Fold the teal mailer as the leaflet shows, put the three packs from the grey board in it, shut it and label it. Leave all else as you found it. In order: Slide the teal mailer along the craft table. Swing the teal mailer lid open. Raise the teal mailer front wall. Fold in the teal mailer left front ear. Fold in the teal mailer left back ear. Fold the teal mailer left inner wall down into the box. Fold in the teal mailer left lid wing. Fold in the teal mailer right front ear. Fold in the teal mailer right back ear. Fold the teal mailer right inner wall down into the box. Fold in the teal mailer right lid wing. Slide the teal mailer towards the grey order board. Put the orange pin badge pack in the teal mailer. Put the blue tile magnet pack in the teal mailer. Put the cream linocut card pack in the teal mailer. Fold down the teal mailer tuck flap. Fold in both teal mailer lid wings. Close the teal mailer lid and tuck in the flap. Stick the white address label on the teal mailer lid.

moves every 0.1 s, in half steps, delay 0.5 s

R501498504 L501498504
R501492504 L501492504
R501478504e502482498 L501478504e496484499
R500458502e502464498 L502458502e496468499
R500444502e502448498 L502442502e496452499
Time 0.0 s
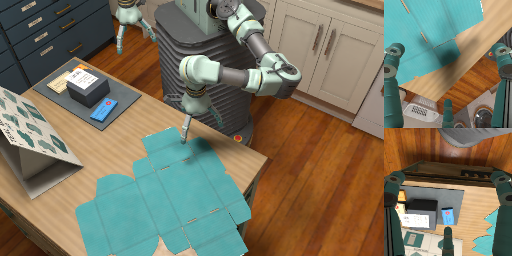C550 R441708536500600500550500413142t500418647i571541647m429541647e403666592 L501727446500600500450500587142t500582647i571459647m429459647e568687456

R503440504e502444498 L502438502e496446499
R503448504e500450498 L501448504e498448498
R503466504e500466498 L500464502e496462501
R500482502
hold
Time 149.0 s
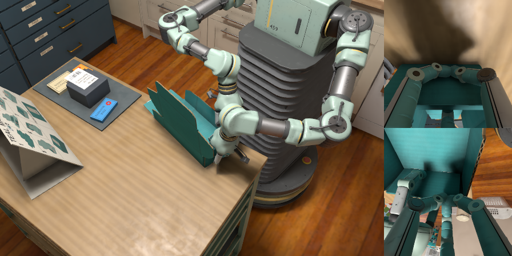C550 R531736444511592463598497520000t500491647i502502643m490503644e481685521 L520751431488598514466509407008t500511642i506502640m484490645e597699417

Lt500502501i503494503m502501499
Lt500501501i501496501m503501499
Lt500498499i495500498m507503497
Lt500495498i492504495m509504496
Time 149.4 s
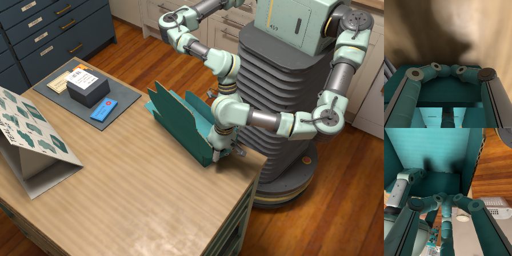C550 R530736444511592463598497520000t500491647i502501643m490503644e481685521 L520751431496600503466502406010t500513643i508500641m484490645e591695418

Li492504495m510504496
Li493503496m509504497
Lt500495498m510504496
R498524502
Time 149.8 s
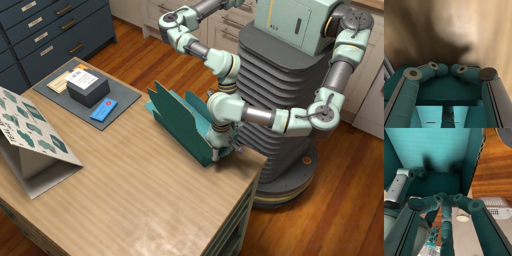C550 R530736444511592463598497520000t500491647i502501643m490503644e481685521 L520751431499600500466500406013t500513644i510497642m484490645e589693419

R500516502 Li495502498m510504497
R500510502 Lt500496498i495501498m509504497
R500508502 Lt500497499i496501499m508503498
R500506502504500501500i500500498 Lt500498499i497500499m506503498
Ri500500499 Lt500499500i498500500m505502499
R500498502500500500500 L500498502t500500501i500499500m503501499
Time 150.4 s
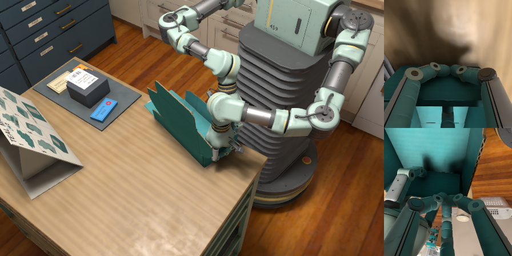C550 R530736444511593464598497520000t500491647i502502644m490503644e481685521 L520751431499600500466500406010t500512643i508500641m484490645e589693419

hold
Li499500500m503501500
Lt500498499i497501499m504502499
hold
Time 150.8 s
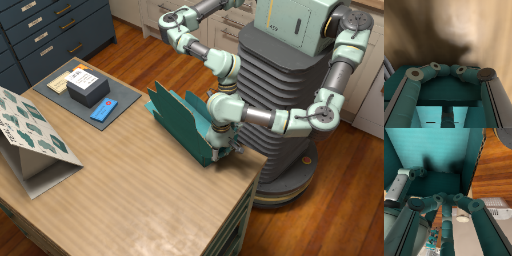C550 R530736444510593465598497520000t500492647i504503644m492504645e482685520 L520751431499600500466500406010t500512644i508500642m484489645e589693419

Lt500499500i499498501m503502500
R501512504500500500500 L502502502t500501501i501496502m502502500
R501524504498500500500 L502504502t500502501i502496502m501502500
R501528504 L504506501i503495502
R501528504 L502506502t500502501i503496502m501501500
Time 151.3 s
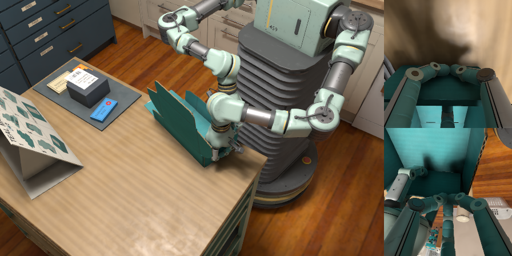C550 R530736444510593464598497520000t500492646i505503644m493504645e481685520 L520751431500600500466500406011t500512644i508500642m484489646e589693419

Ri496498498 Lt500502501
Ri494496498 Lm501500500
Ri492495497 Li501498501
Ri490494496 Li501498501m501501499
Ri489493495 Lm510506499
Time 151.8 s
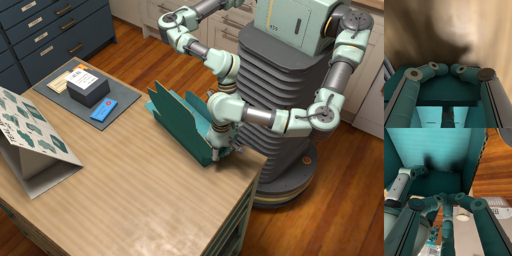C550 R530736444511592462598497521000t500492646i505503643m493504644e481686521 L520751431499600500466500406015t500514645i511496644m483490647e590693419

R500522502i488493495 Lm515509494
R500518502
R500514502 Li499498500
R500510500 Li498498500m512507494
R500508500
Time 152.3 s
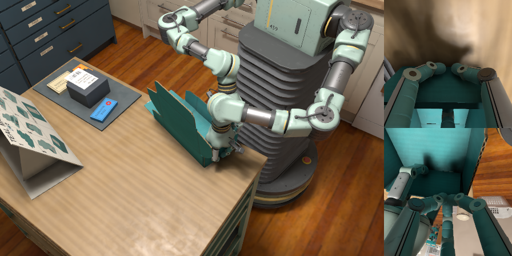C550 R530736444511592462598497521000t500491647i503502644m492503644e481686521 L520751431500600500466500406017t500515646i513494646m483490647e590694419

R500506500i500499499
Ri500499498 Lm511507494
R500504500
hold
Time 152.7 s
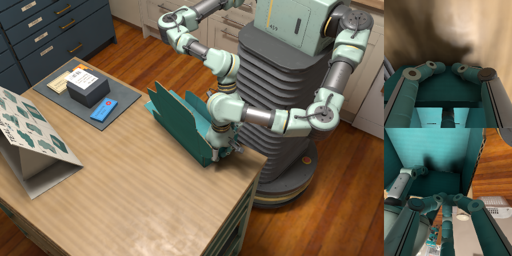C550 R530736444511592462598497521000t500491647i502502644m491503645e481686521 L520751431500600500466500406016t500516646i514494646m485491647e589694419

hold
hold
R503506504
R503510504i497498499
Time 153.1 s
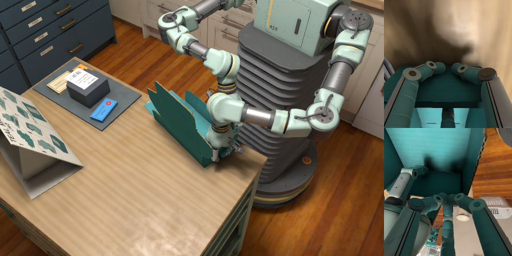C550 R530736444511592463598497521000t500492646i505503644m493504644e481685521 L520751431500600500466500406016t500516646i514494646m485491647e590694419

hold
R501512506
hold
R501512504502500500500
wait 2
Lt500501501i499499501m502501499
R501514504 Lt500496498i493502497m508505496
L502498498t500484492i479510487m523513486
Lt500474483i468517474m536521471
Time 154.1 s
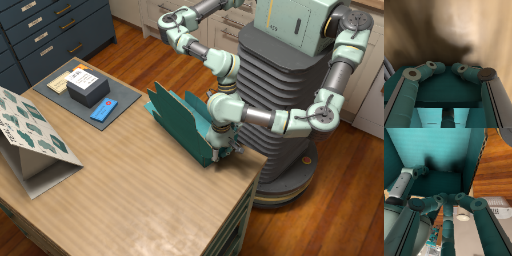C550 R530736444511592462598497521000t500492646i505503644m493504644e481686521 L520751431500600500466500406016t500516646i514494646m485491647e590694419

L500498500500502498500t500473482i468516472m539523465
L500496502i474509479m540524463
Lt500476484i475507481m539524464
L498494502498502500500t500477485i473511477m536523467
hold
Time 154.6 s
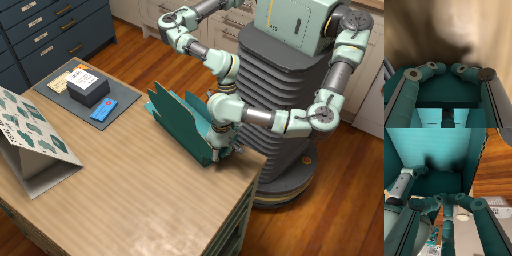C550 R530736444511592462598497521000t500492646i505503644m493504644e481686521 L520752431500600500466500406008t500511644i507501642m485490647e590694419

hold
L498494500500502500500
Li472510476
L498492500500502500500
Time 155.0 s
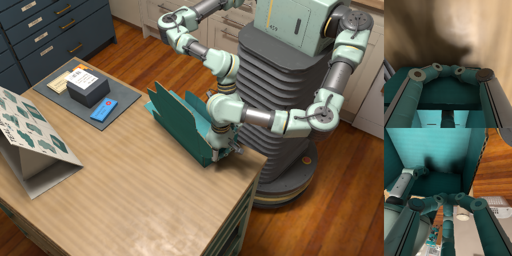C550 R530736444511592462598497521000t500492646i505503644m493504644e481686521 L520752431500600500466500406005t500510644i506501641m487492646e589693419

Lt500478486i473511477
L500494500
L500494500
hold
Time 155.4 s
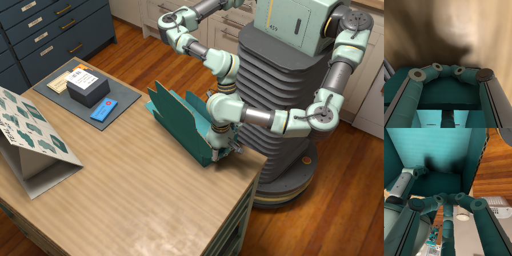C550 R530736444511592462598497521000t500492646i505503644m493504644e481686521 L520752431500600500465500406005t500510644i506501641m487492646e589693419

Lt500479486i474510477m535522468
R503518504
R503522504
R503526504
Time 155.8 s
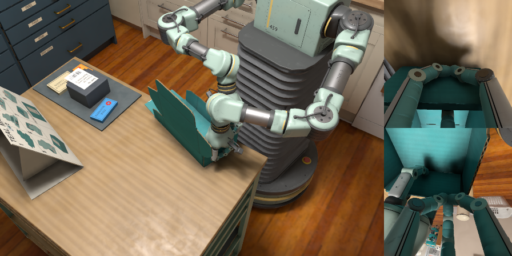C550 R530736444511592462598497521000t500492646i505503644m493504644e481686521 L520752431500600500465500406005t500510644i506501641m487492646e589693419

R501528504
R501528504i496498498 Lt499480487i473509477
Ri493497498
Ri491496497
Ri490494496
Ri489494496
Ri488494495
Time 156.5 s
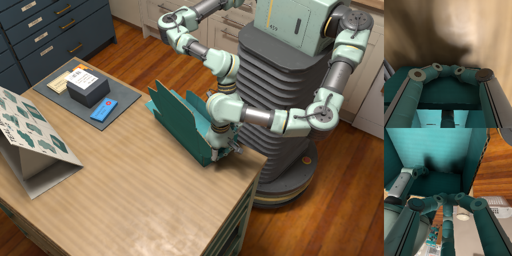C550 R530736444511592462598497521000t500492646i505503643m493504644e481686521 L520752431500600500465500406005t500510644i506501641m487492646e589693419

hold
R500530502 L500494500
L500496500t499480488i472509476m535522469
L500498500
hold
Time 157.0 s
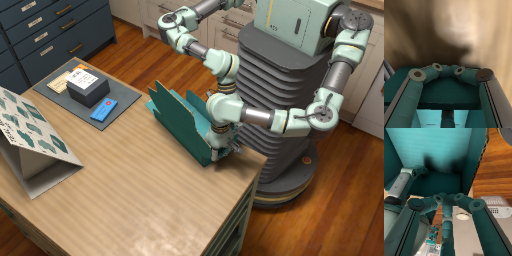C550 R530736444511592462598497521000t500491647i503502644m492503644e481686522 L520752431500600500465500406005t500510644i506501641m487492646e589693419

L500500500
L500502500t499481488i472508476m534522470
hold
Lt499481489m533522471
hold
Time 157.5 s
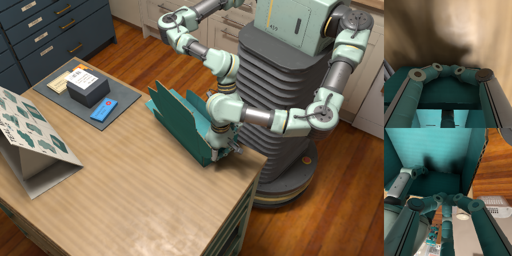C550 R530736444511592461598497521000t500491647i502501644m491503644e481686522 L520752431500600500465500406005t500510644i506501641m487492646e589693419

hold
R500532502
R500534502 Lt499482489i472507477m533521472
R500536502 Lt499483489m532521472
R500538502 Lt499483490i472506478m532521473
Lt499483490
Lt499483490i472506477m533521472
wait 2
R498538502 L500502500498500498500t500491496i485505490m518512489
L500504500t500501500i499500500m501500500
L500504500495502497500t500499500
